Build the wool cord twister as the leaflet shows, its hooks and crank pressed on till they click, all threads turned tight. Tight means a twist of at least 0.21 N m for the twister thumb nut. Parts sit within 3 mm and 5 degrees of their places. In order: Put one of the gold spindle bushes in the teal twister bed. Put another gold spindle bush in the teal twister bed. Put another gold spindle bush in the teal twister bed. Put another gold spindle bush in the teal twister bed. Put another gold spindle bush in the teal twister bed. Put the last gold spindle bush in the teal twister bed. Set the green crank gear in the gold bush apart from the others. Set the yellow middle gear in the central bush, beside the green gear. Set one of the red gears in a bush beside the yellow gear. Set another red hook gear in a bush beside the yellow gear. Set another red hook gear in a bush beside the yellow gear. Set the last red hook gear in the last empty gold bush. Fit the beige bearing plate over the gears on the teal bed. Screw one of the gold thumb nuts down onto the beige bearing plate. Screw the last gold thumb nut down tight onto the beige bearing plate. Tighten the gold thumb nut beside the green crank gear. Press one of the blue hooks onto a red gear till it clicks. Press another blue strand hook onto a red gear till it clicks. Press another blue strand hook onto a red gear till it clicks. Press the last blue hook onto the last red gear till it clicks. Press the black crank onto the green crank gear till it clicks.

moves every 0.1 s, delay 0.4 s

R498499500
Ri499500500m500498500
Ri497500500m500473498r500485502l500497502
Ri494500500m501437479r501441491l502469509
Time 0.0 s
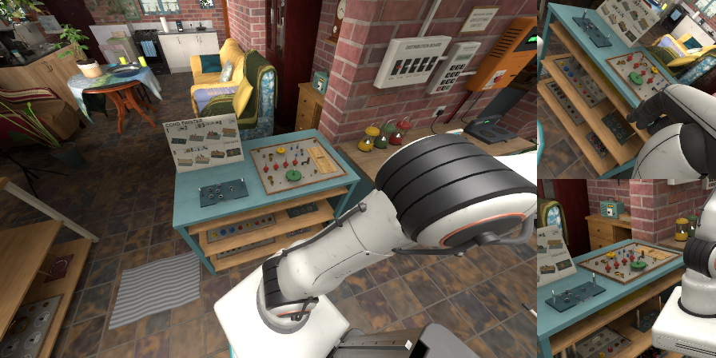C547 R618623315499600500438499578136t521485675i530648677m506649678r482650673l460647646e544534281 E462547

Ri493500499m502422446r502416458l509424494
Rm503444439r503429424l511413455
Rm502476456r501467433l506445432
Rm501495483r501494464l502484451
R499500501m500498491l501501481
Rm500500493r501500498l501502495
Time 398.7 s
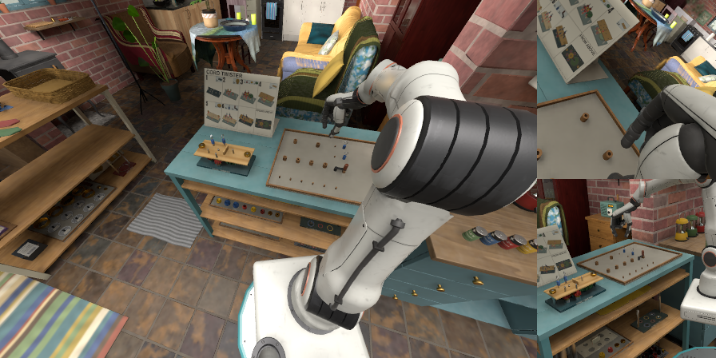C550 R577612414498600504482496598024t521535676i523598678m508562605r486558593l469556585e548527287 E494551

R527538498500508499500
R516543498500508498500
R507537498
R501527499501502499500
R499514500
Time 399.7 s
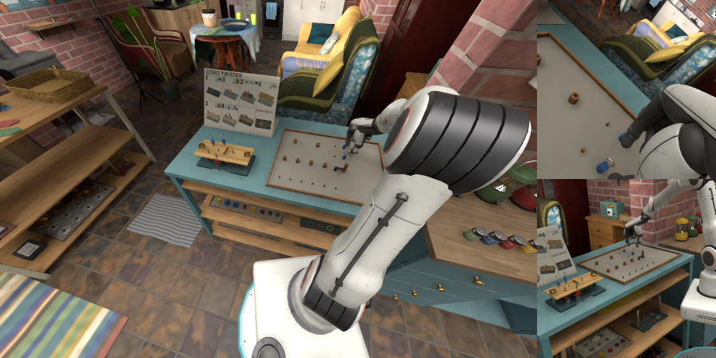C550 R599636412500600504502496600024t521535676i523598678m508562605r486558593l469556585e556530295 E494551

hold
R499499499
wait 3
R498505499t500505500i499496500
R497511499500501500500t501510500i500491500
R498516499t501503499i500497499m500500499l501500499
R499516500500501500500t500499500i500499499m500500501l501500500
R500514499t500502500i500497500
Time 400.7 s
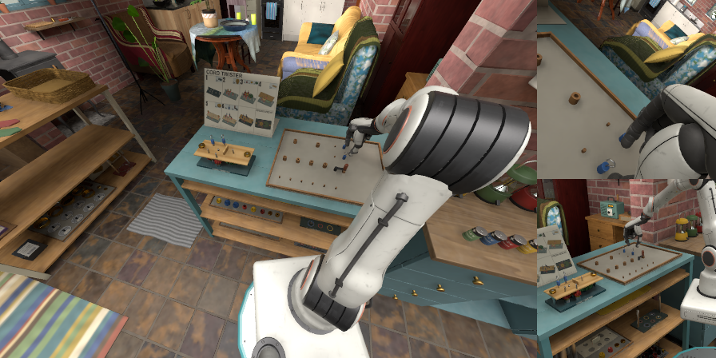C550 R599637413500600504502496600023t521536676i523597678m508562605r486558593l469556585e556530295 E494551

R500510499t500501501i500499501
R500504499t500503500i500498500
hold
Rt500505499i500495499m500500498r500500499l500500498
Rt500504500i500497500m499500500r500500501l500499500
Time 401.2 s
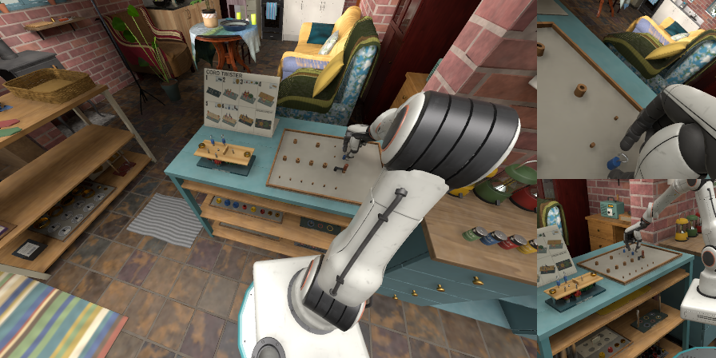C550 R598645412500600503503497600013t522542676i523591678m508562606r486558593l470556585e557532298 E494551

Rl500500501
Rt499502501i500498501l500500501
Rt499503500i500497500
Rt500504500i501496500
Rt500505500i501495500
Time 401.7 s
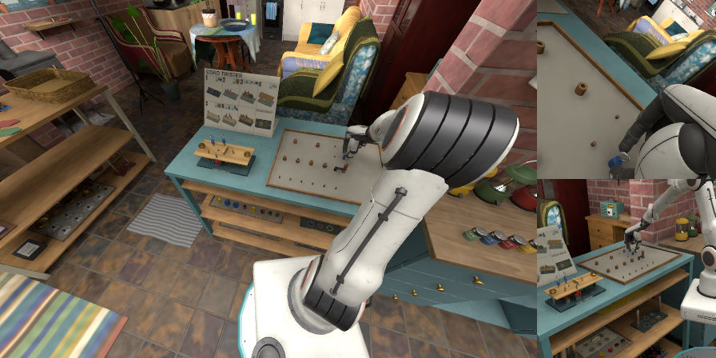C550 R598645413500600504503496600007t522546676i523588678m507562605r486557594l470555585e557532298 E494551

hold
Rt500504500i500496500
Rt500504500i500495500
Rt500504500i500495500
Rt500504500i500495500
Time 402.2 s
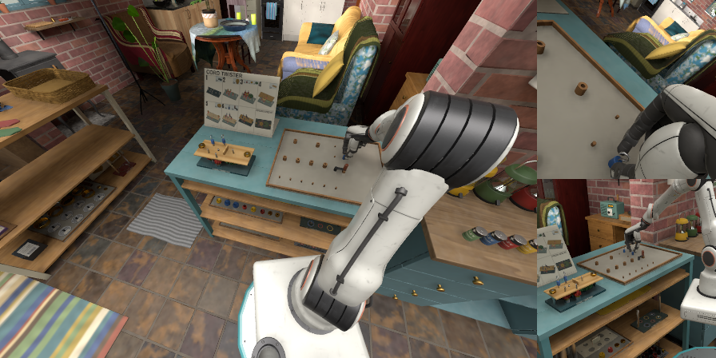C550 R598645413500600504503496600000t521552677i524582678m507562606r486557594l470555585e557532298 E494551

Rt500505500m501500500
Rt500503499i500496499m501500499r500500499l501500499
Rt501506497i501493497m501500496r500500496l501501496
Rt501507497i501492497m501499495
Rt501509497i501491497m501500495r500500496l501501496
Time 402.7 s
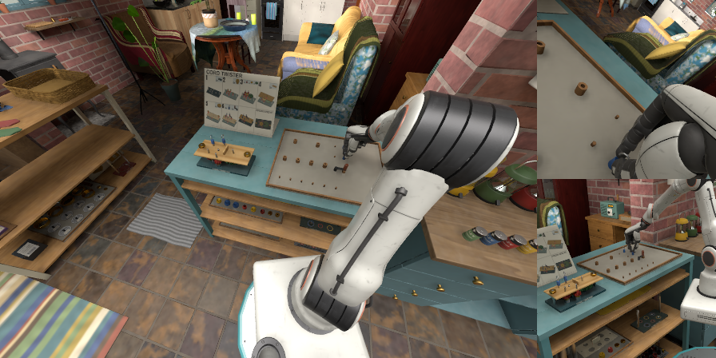C550 R598645413500600504503496600000t521555677i524578679m507562606r486557594l470555585e557532298 E494551

Rm501500495r500500496l501501496
Rm500500496r500500496
Ri501491497m500500496r500501496l500501497
R500498499m500500496r500501496l500501497
R500489499m500500496r500501496l500501497
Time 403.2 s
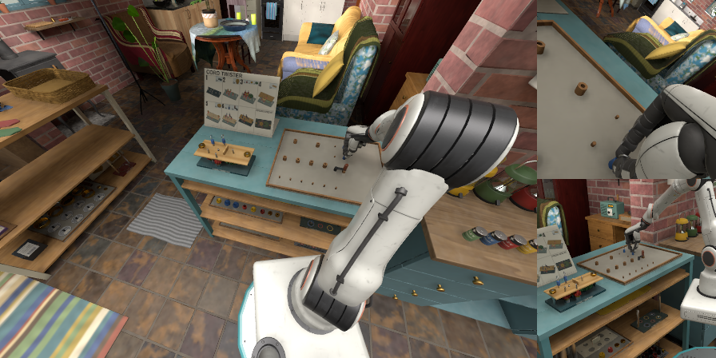C550 R598645413500600504503496600000t521557676i524576678m509562598r486557588l470557579e557532298 E494551

R499477499t502509498m500500496r500501496l500501497
R496462499500496500500m500501496r499501496l500501497
R492453500500492500500
R486450500500491500500m500502498r499502498
R477453499499490500500
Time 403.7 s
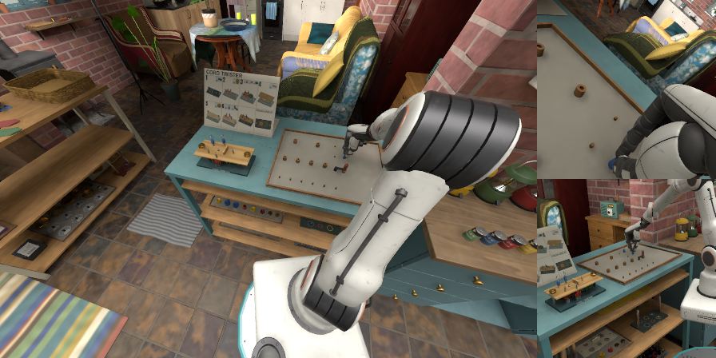C550 R598640412500600504503496600000t521557676i524575678m509562593r486559583l470558575e556531296 E494551

R467458498499489500500
R459467498499488501500
R453477499499488501500
R449484499499487501500
R447492498500487501500
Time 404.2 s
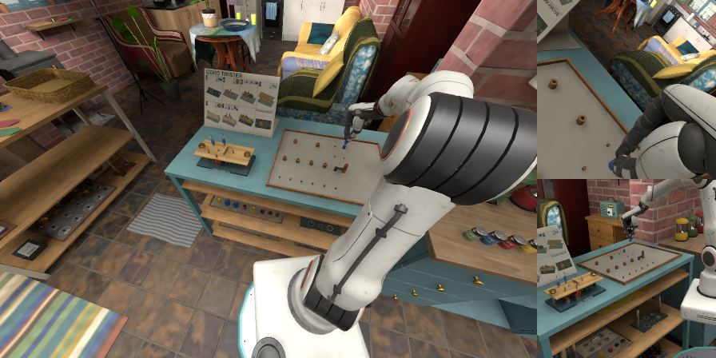C550 R585614412500600504484496599000t521557677i524576678m509564590r485560580l469559573e551528289 E494551

R445497498500486501500
R446499498499486501500
R446499499499486502500
R445500499500486502500
R445500498500486502500
